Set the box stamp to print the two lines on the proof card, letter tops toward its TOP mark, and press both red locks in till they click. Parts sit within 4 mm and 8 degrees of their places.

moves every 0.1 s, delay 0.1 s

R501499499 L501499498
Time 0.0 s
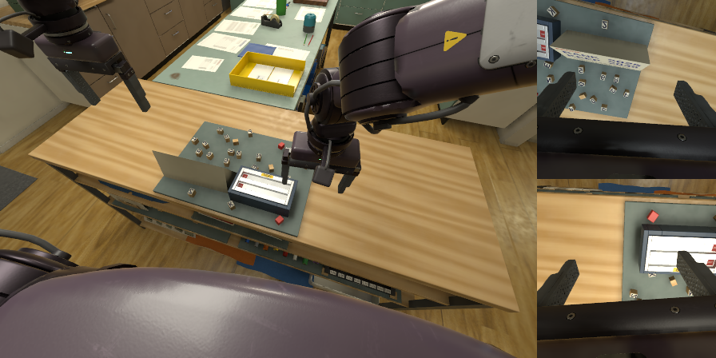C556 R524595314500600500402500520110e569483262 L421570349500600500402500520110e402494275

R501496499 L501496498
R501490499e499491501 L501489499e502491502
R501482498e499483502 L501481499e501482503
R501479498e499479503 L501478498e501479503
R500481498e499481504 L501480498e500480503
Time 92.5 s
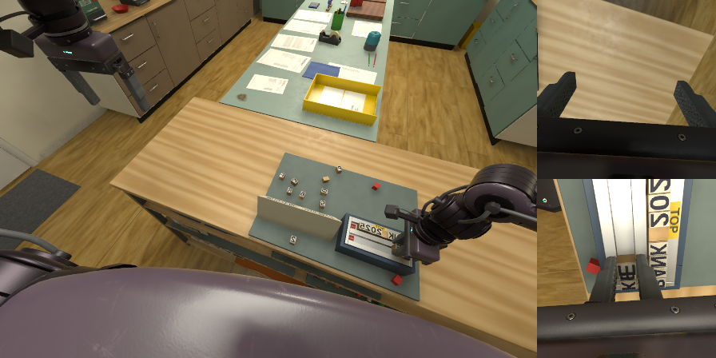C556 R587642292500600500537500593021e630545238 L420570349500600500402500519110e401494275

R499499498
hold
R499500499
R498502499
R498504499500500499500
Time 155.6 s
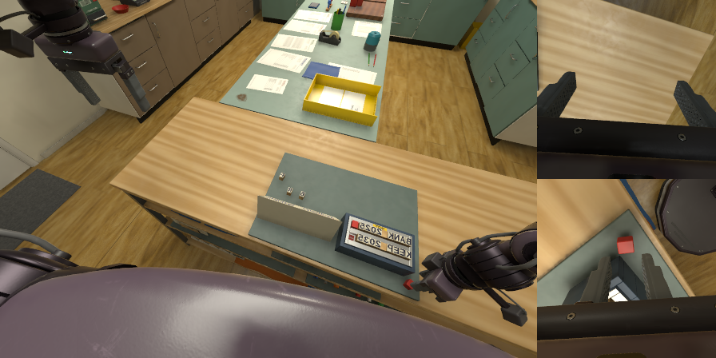C556 R598650272500600499422499438033e628552212 L420570350500600500402500519110e401494276

hold
hold
hold
R500505499
R500512499
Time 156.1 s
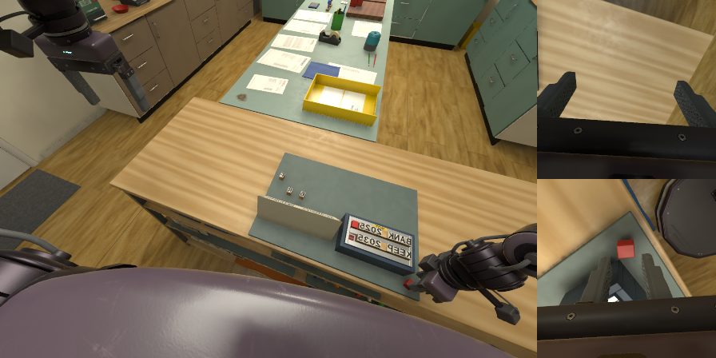C556 R598652272500600500422500438033e628552213 L420570349500600500402500519110e401494276

R500514499
R500512499501500499500
R499510498
R499506499500500500479
R500503499
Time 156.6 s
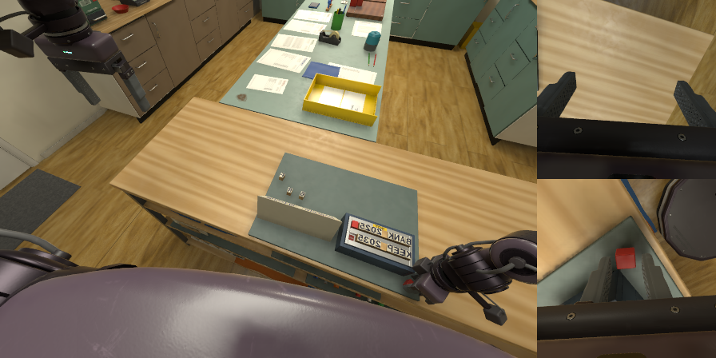C556 R598659272501600500422500438033e629553215 L420570349500600500402500519110e401494276

R500501499
hold
hold
hold
hold
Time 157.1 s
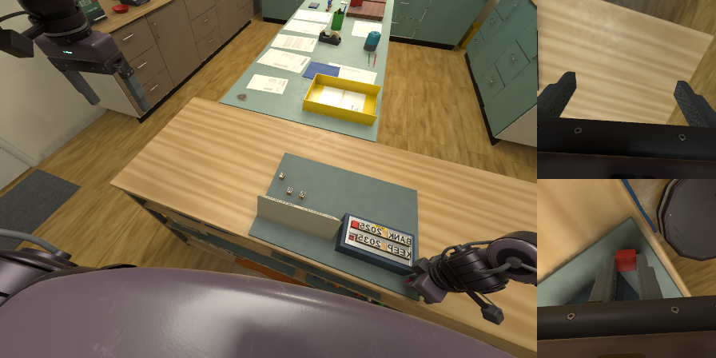C556 R598659272500600500422500438021e629553216 L420570350500600500402500519110e401494276

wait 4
Re501497504
hold
hold
hold
Re501501500
Re501500501
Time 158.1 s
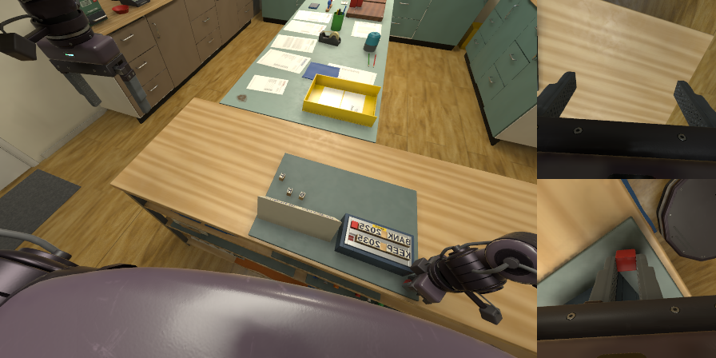C556 R598660272500600500422500438021e629553216 L420571349500600500402500519110e401494276

Re501500501
Re500499501
Re501500502
Re501500502
Re500499501
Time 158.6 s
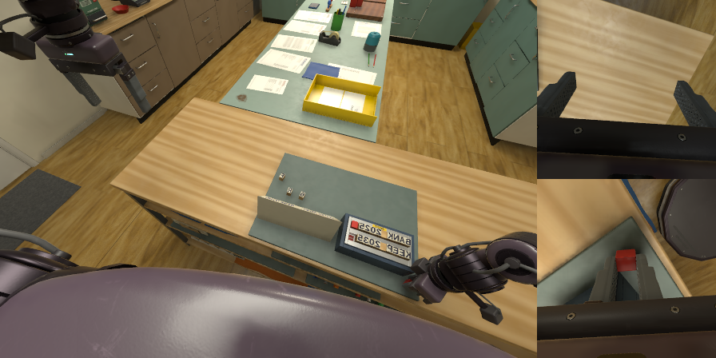C556 R598660272500600500422500438021e629553216 L420570349500600500402500519110e401494276

Re501500501
Re500499501
Re501499502
Re501500502
Re500499501
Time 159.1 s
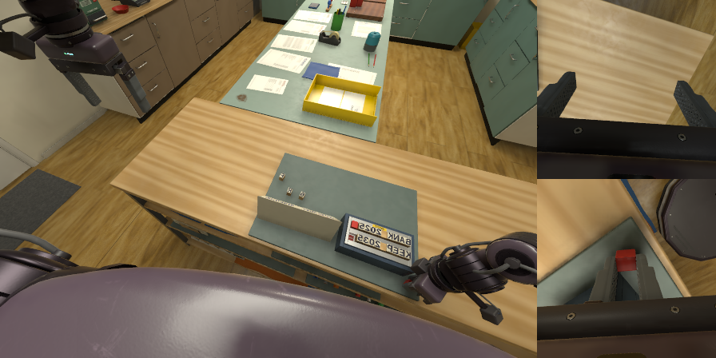C556 R598660272500600500422500438021e629553216 L420570350500600500402500519110e401494276

Re500499501
Re501499502
Re501500502
Re500499501
Re500499501
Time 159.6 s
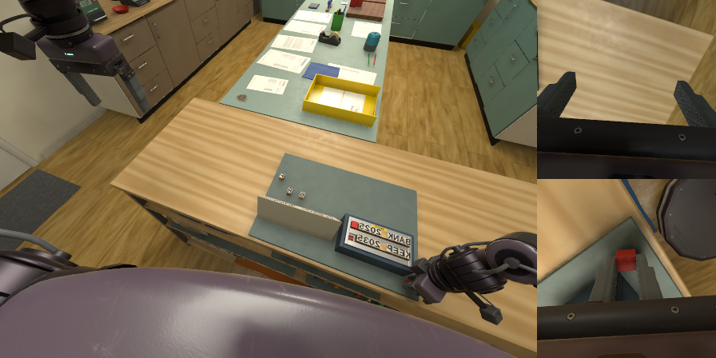C556 R598660272500600500422500438021e629552216 L420570350500600500402500519110e401494276

R499493499e502472518 Le501501502
R499484499e501462520
R498465500e498442522
R496442504e493419523
R488426510500493500500e489415524
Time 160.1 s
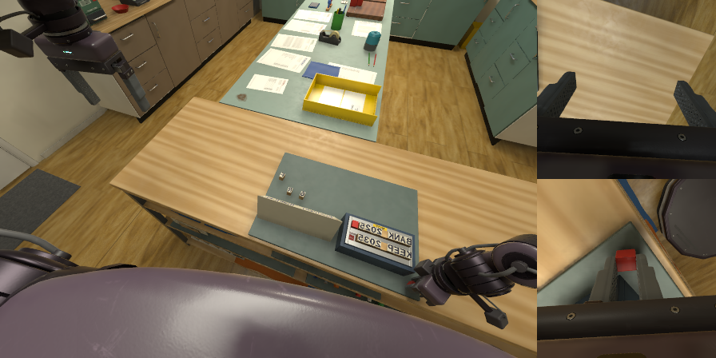C556 R600657270500600501418500442021e628544214 L420569349500600500402500519110e401494276

R476419517499487500500e488422529
R463431523498482499500e494449536
R457451525498481499500e497472544
R458470525498483500500e496477550
R460482526499484500500e489471559
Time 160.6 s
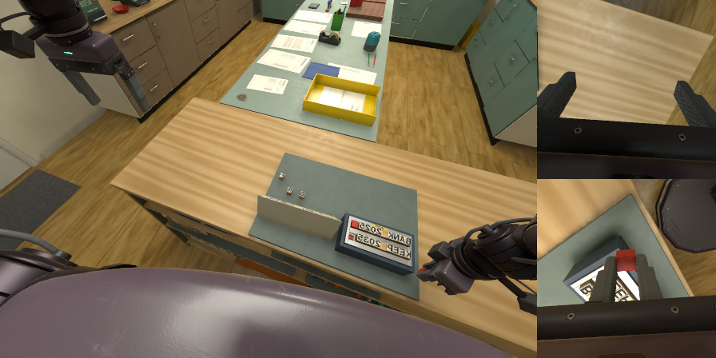C556 R592634278501600501428501431021e626524228 L420570350500600500402500519110e401494276

R459491529500484501500e481470565
R457495531501483501500e478480562
R456497534501483501500e474488560
R457502533501483501500e473497557
R467514525501487501500e480511548
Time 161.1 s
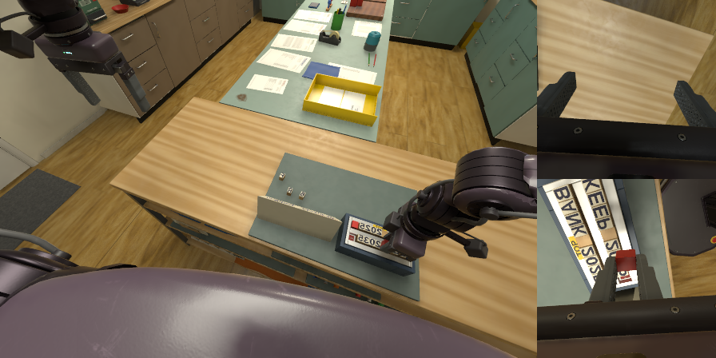C556 R569630295501600499453500412021e613514262 L420570349500600500402500519110e401494275

R479525517501492501500e484518539
R491526509501496501500e490516526
R498520503e496513514
R501510499
hold
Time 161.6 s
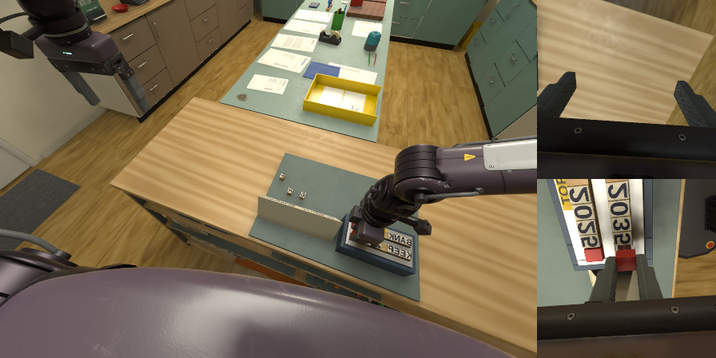C556 R560642301500600500463500407021e609521274 L420570349500600500402500519110e401494275

hold
hold
R501500500
hold
R502500500
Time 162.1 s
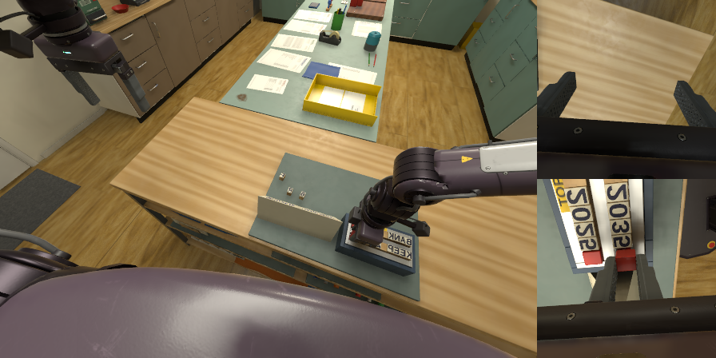C556 R561642301500600500463500407021e609521275 L420570349500600500402500519110e401494275

hold
hold
hold
R501501499
R502503499500499500500
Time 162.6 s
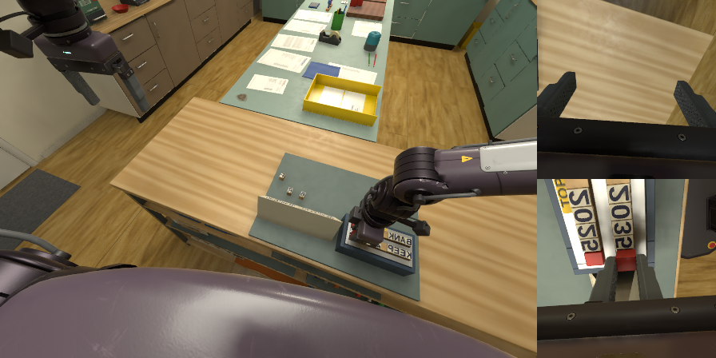C556 R561642301500600500463500407021e609521275 L420570349500600500402500519110e401494275

R502504499
R501505499
R500505499
R500505499
R500505499
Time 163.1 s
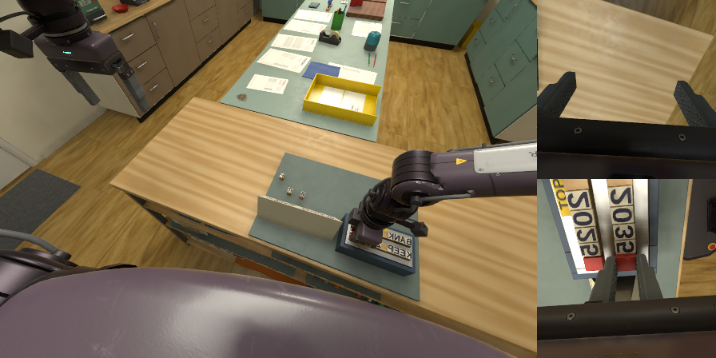C556 R562645302500600500464500407021e609523276 L420570349500600500402500519110e401494275

R501505499
R501505499
R502505499
R502507498
R502509498
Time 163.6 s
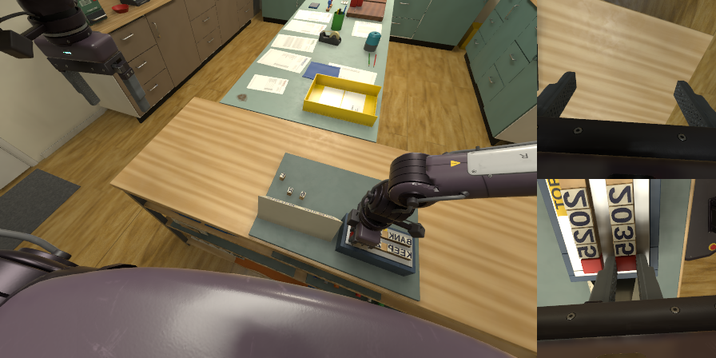C556 R562647302500600500464500407021e609524278 L421570349500600500402500519110e402494276

hold
hold
R502506498
R502503498
R502501498
R502500498500500500510
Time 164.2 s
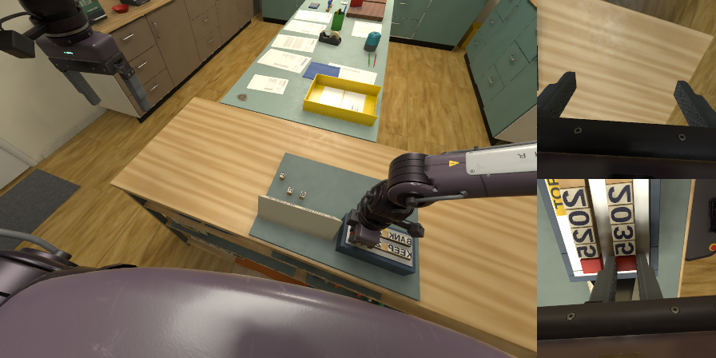C556 R561647302500600500464500407021e608524277 L421570350500600500402500519110e402494276

R502499498500500500506
hold
hold
R501500499
hold
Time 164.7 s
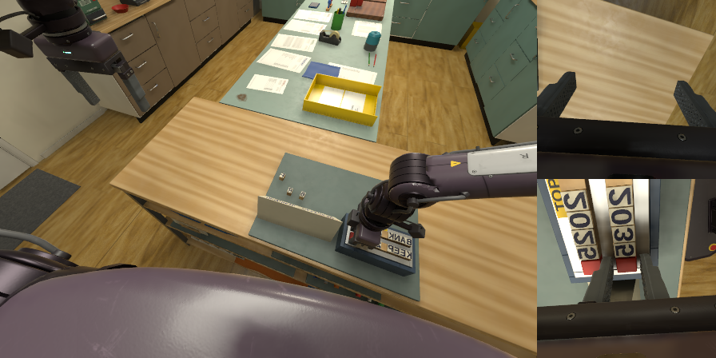C556 R561646301500600500464500407027e608524277 L420570349500600500402500519110e401494275

hold
hold
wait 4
R500499498
hold
hold
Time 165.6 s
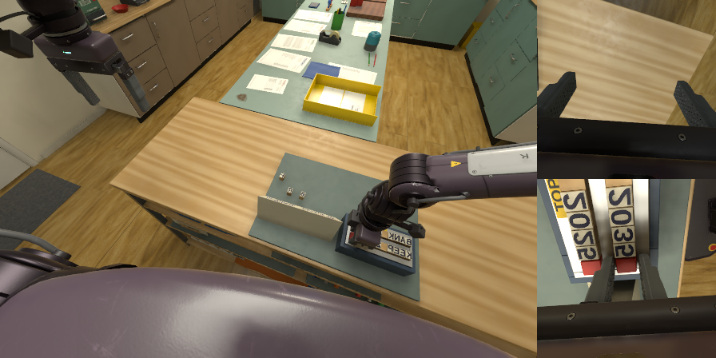C556 R562646301500600500464500407027e608524277 L420570349500600500402500519110e401494275

hold
R500492499
R500483499
R500470499
R501459497500500500540
R510455490500500500540
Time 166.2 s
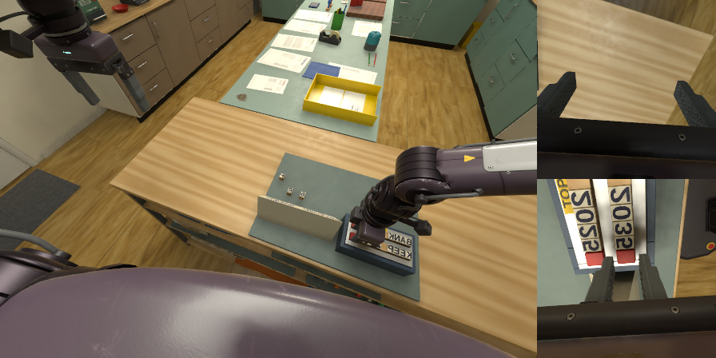C556 R561636301500600500464500407027e610517269 L420570349500600500402500519110e401494275

R520458482500500500540
R531469474500500500540
R538481468499500500529
R540487466e528527438
R536490469e524539442
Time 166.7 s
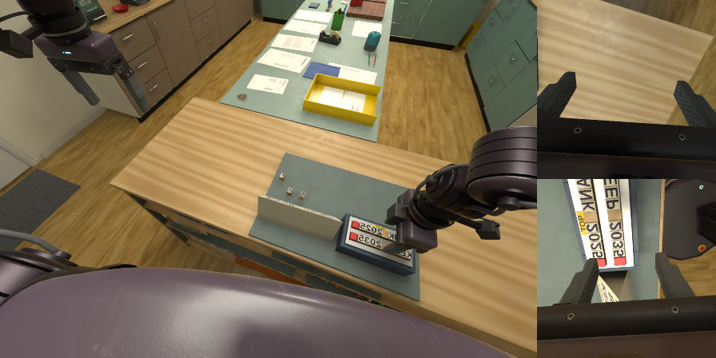C556 R574620291500600501464500407067e621515245 L420570349500600500402500519110e401494275

R525493477e513531459
R515496485e504515476
R507498492e500503491
R502499497e500499499
Re499497503
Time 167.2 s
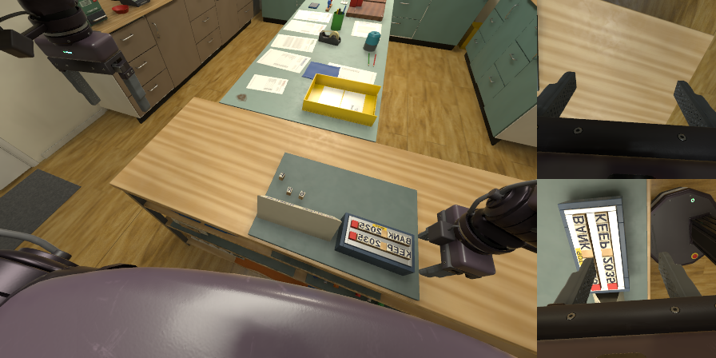C556 R585616281500600500464500407070e627530224 L420570350500600500402500519110e401494276

hold
hold
hold
hold
hold
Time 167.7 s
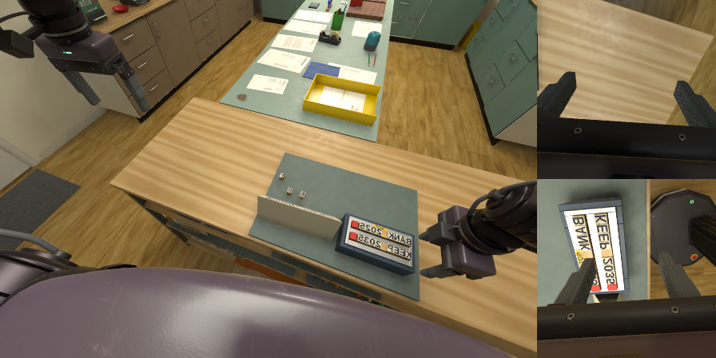C556 R585616281500600500464500407070e627529224 L420570349500600500402500519110e401494276

hold
hold
hold
hold
hold
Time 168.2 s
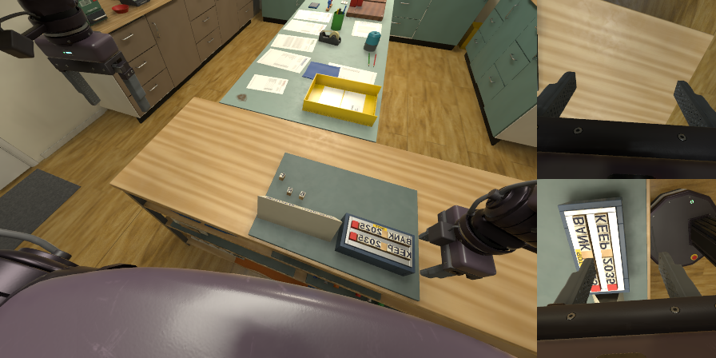C556 R585616281500600500464500407070e627529224 L420570349500600500402500519110e401494276

hold
hold
hold
hold
hold
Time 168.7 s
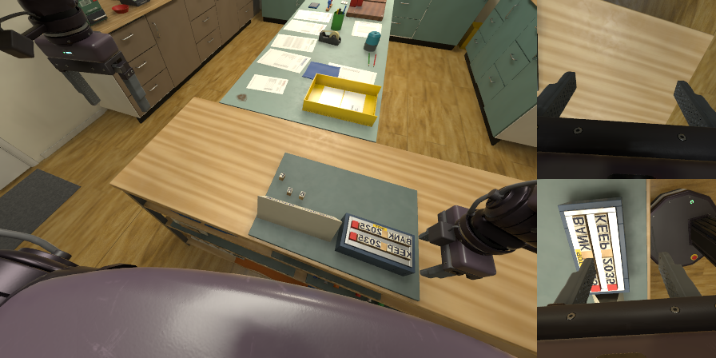C556 R585616281500600500464500407070e627529224 L420570349500600500402500519110e401494276

done
